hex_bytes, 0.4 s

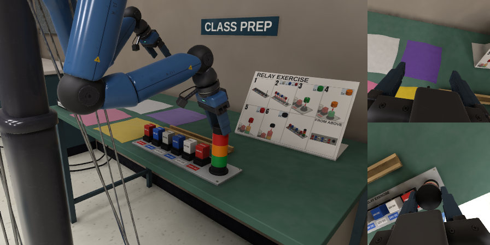R 114 278 793, 32 93 17, 48 0 -88, 49. L -105 105 1314, 48 74 46, 69 0 -72, 94. Base. Camera 436, 0 31 95, 100 -1 0

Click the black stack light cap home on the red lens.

7F38018298067F7807959800800800800800800000800800800
